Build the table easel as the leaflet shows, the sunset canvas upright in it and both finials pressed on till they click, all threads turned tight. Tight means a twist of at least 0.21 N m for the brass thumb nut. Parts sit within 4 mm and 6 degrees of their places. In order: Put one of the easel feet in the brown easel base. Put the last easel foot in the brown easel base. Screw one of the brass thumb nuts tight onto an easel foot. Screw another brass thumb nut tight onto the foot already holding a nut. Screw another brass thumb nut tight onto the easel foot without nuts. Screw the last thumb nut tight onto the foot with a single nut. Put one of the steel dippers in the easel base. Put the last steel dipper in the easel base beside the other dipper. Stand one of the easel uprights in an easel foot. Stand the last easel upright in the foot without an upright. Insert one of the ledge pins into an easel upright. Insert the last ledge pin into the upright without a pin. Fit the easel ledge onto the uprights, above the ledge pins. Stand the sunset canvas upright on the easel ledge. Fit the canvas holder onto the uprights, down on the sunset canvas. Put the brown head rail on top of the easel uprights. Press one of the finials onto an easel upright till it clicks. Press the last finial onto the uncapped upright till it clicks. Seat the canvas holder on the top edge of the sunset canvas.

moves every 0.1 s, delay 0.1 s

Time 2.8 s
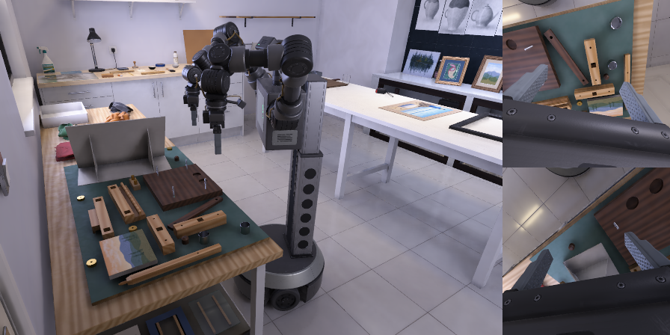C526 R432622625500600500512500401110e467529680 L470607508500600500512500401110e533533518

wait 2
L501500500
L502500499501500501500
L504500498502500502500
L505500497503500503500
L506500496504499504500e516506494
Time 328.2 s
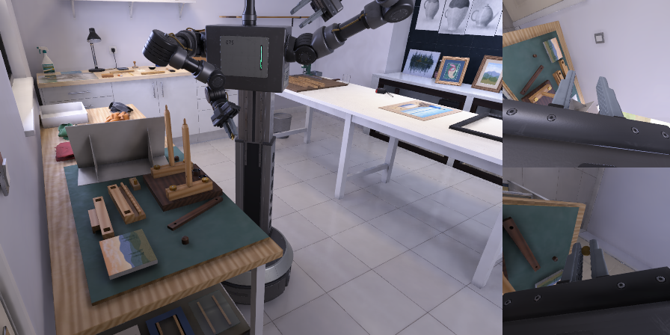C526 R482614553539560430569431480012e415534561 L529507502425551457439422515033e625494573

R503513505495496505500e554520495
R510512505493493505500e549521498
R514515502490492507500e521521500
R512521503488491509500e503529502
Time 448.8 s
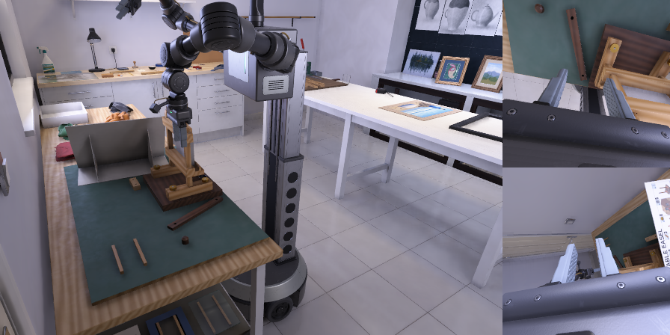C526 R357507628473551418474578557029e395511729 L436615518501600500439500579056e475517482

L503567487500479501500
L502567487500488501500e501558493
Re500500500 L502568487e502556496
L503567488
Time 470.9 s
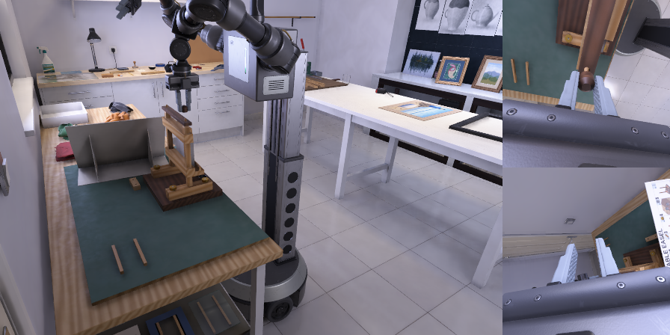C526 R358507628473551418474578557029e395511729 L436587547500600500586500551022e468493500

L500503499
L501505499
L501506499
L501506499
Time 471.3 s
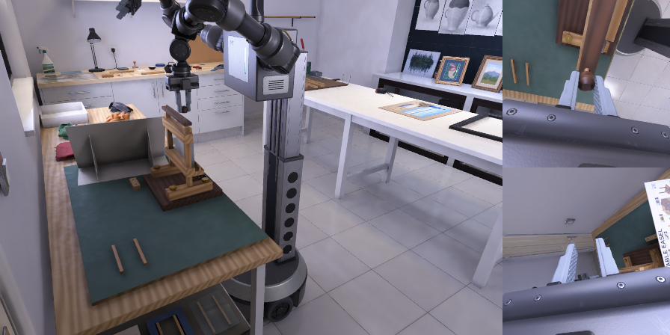C526 R358507628473551418474578557029e395511729 L436588547500600500586500551022e467494499

L501506499
L501506500
L501506500
L501506500
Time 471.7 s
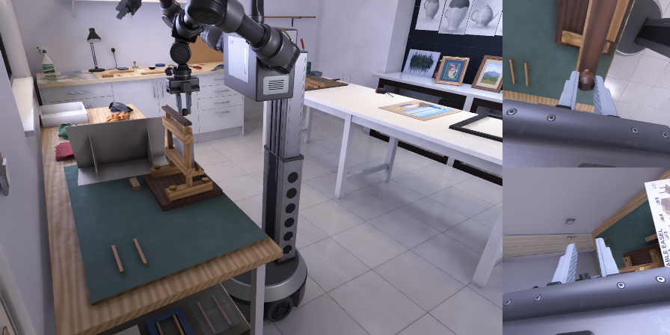C526 R358507628473551418474578557029e395511729 L436590547500600500586500551022e466496499

L500506499
L500506499
L500506500
L500506500
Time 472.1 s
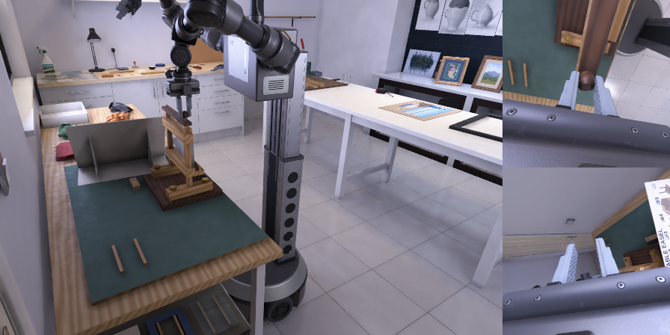C526 R358507628473551418474578557029e395511729 L436593546500600500586500551022e466498499

L500506500
L500506500
L500505500
L501504500
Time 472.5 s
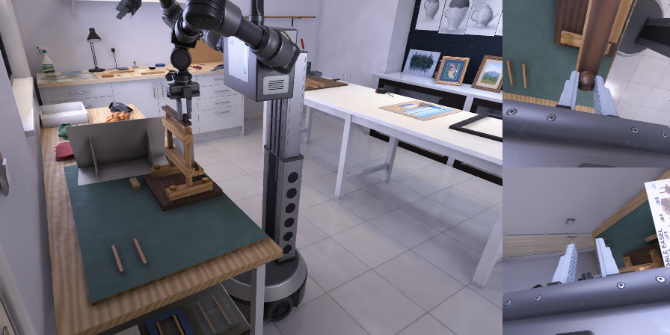C526 R358507628473551418474578557029e395511729 L436595546500600500586500551022e465499499

L501503500
L500500500
hold
hold
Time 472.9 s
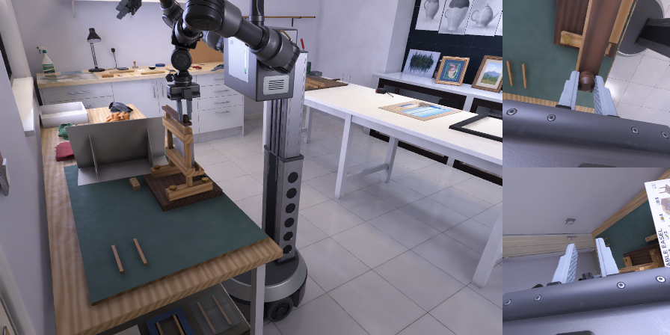C526 R358507628473551418474578557029e395511729 L436595546500600500586500551022e465499499

hold
hold
L501500500
hold
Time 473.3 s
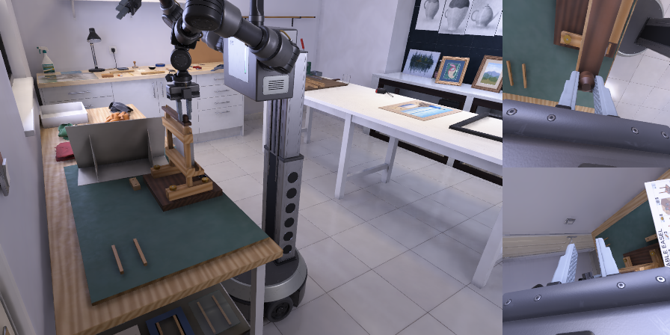C526 R358507628473551418474578557029e395511729 L436595546500600500586500551022e465499499

L501502500
L500503500
L500505500
L500507500
L500508499500500499500
L500509499
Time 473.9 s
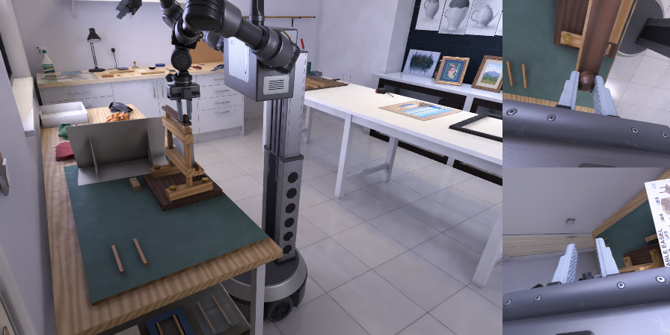C526 R358507628473551418474578557029e395511729 L436595547499600500586501551022e464500499

L500508499
L501507499
L501504499
L500501498
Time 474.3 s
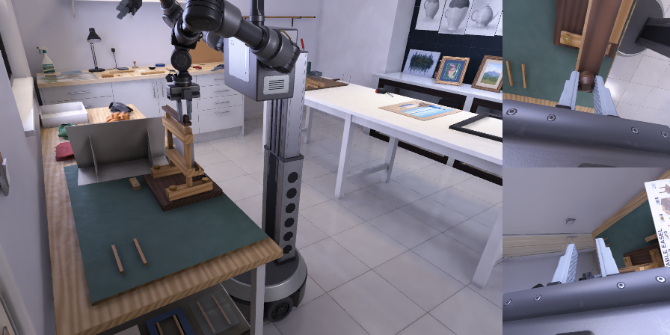C526 R358507629473551418474578557029e395511729 L436596547500600500586500551022e464500499

L500500499
L500499499
hold
hold
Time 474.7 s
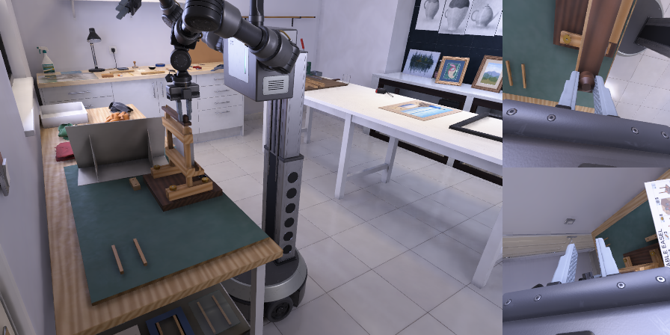C526 R357507628473551418474578557029e395511729 L436595546500600500586500551022e464500499

hold
hold
L500499500500500500515
hold
hold
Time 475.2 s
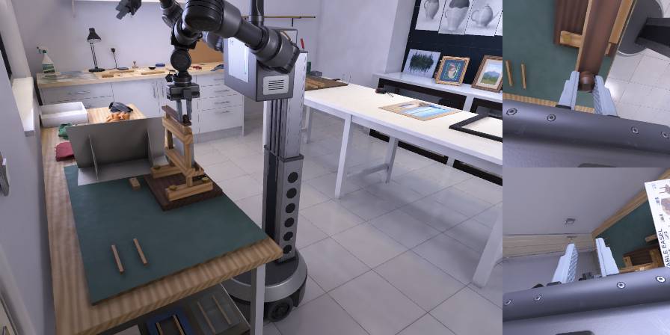C526 R358507628473551418474578557029e395511729 L436595546500600500586500551026e464500499

hold
L501500500
L501496500
L500491500
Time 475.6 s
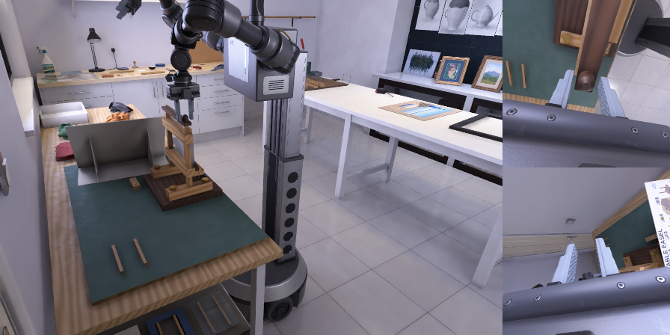C526 R358507628473551418474578557029e395511729 L436595546500600500586500551037e464500499

L500482500
L500474500
L501472500
L501476500
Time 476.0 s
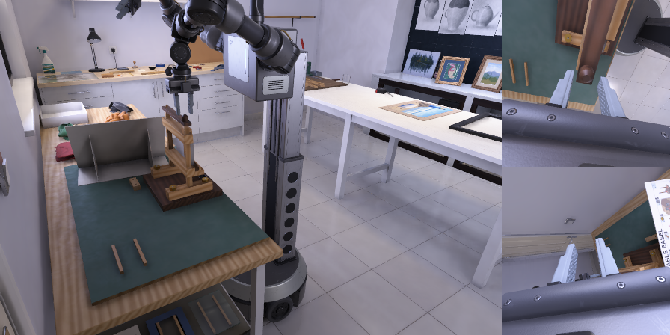C526 R358507628473551418474578557029e395511729 L436586546500600500586500551037e468494499

L501486500
L500493500
hold
hold
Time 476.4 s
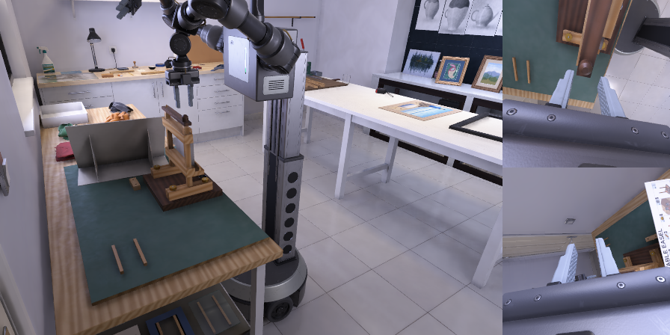C526 R358507628473551418474578557029e395511729 L436583546500600500586500551037e470492499

hold
R502509502500503496520 L498494496501495502500
R503520505501506492500 L496485491503489505500
R505538509502512485500 L492472483506480510500e536490478
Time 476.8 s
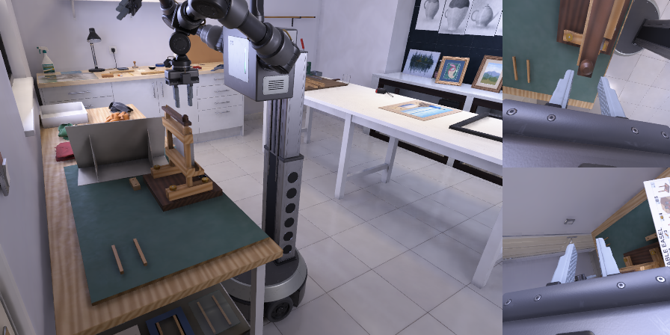C526 R358510629472552419479579558045e395512729 L435581545498600501583501556037e472491497

R507552512503517479500 L490461477509473514500
R510563513503521475500 L488453473512467516500
R512568514504523474500 L487449471514465516500
R513569514504524475500 L486448471517465516500
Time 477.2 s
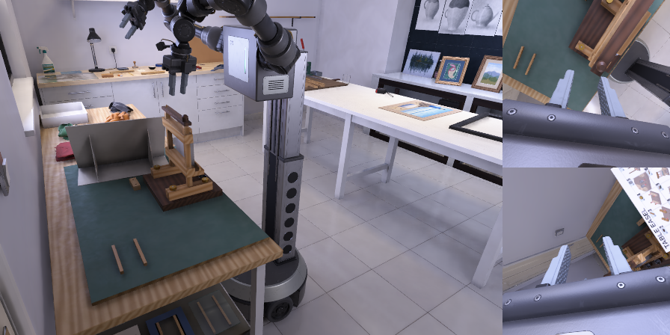C526 R360529633470562427512578562049e396517732 L432567537479597509559505581037e486488489

R513569513504525476500e501514506 L486448471519466515500
R513570513503526477500 L485447471521467514500
R515568511503526478500 L486446470523468513500e545510484
R517568511503527479500 L486446470525469512500
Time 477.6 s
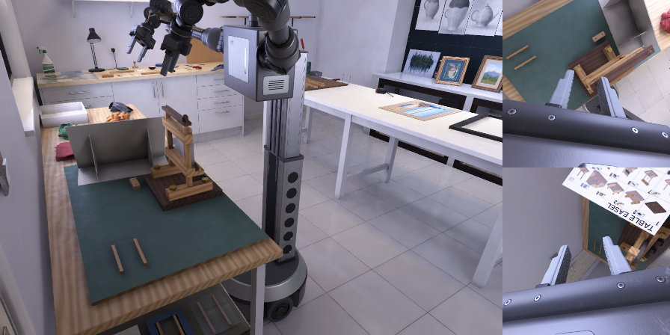C526 R366558639470576442559562551049e396525735 L426544525452586519513486598037e511492478

R518567509503527481500 L487446471527471512500
R519567508502527482500e493514494 L487447471529473511500
R521568507502528483500e491510490 L487446470531474511500
R522567507501529484500e490512488 L487447470531476510500
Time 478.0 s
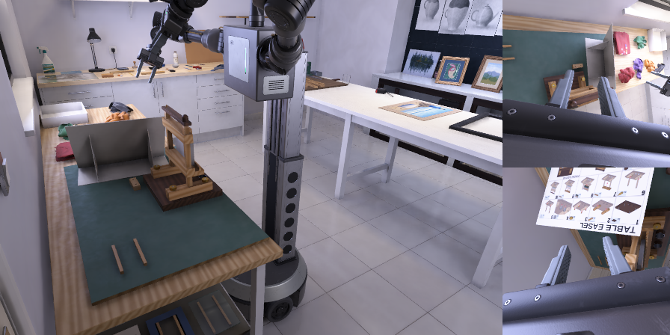C526 R373584642471585455586543527049e393530733 L421524514432569526483450585037e522498474

R523566507501529486500 L489450473530479509500
R524564506501529487500e484521477 L491461479524485507500
R525565505500529488500e482520475 L493473486517490505500
R525565504499529489500e485524472 L496487493509495502500
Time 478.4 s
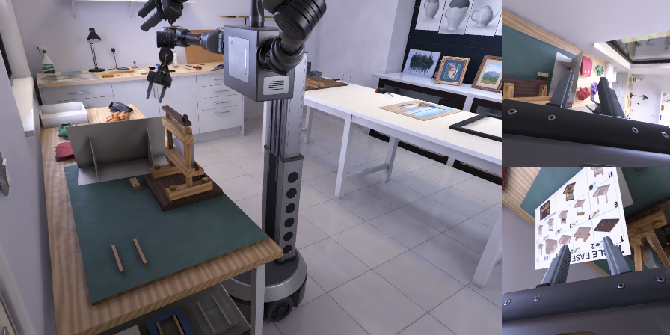C526 R382609644472590467596527492049e388537725 L418508505420552530473424559037e527502472

R526565504499530490500 L498495497
R527563503498530490500
R528563502497530491500
R528563502496530493500
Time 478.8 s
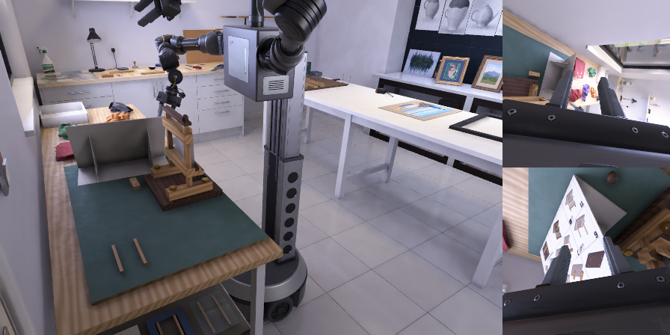C526 R392633645472593476588514455049e383551714 L417507504419551530472422556037e527502472

R528563502495530494500
R527562501495530494500
R524561501494528495500
R517555499495523496500
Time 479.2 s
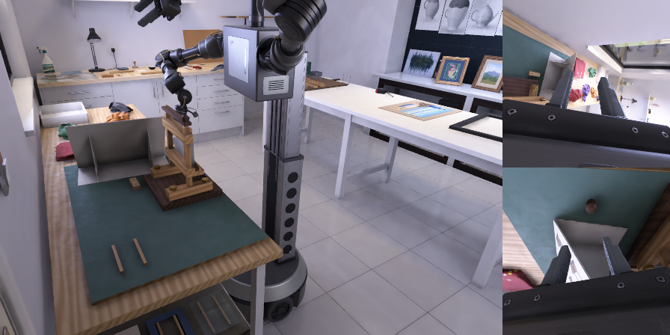C526 R402657645471594481565505424049e386571708 L417507504419551530472422556037e527502472

R510548499496517497500
R502534497497509499500
R498522498498504500500
R496510498
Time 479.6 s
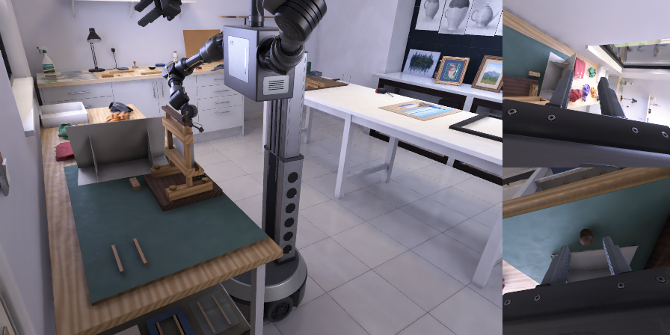C526 R404672645471594483552500414049e393582711 L417507504419551530472422557037e527502472

hold
hold
hold
hold
R500501499
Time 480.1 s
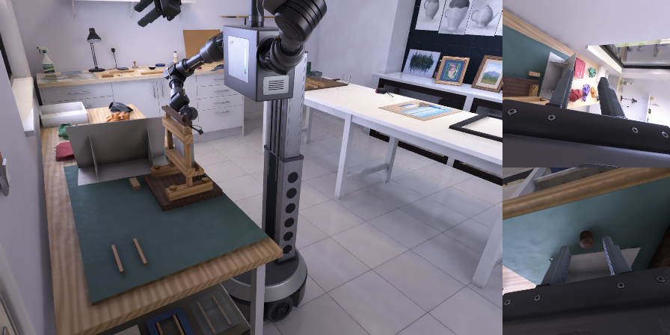C526 R404673645471594482552500414049e394583712 L417507504419551530472422556037e527502472

R499503499
R498507498
R496511498
R496513497
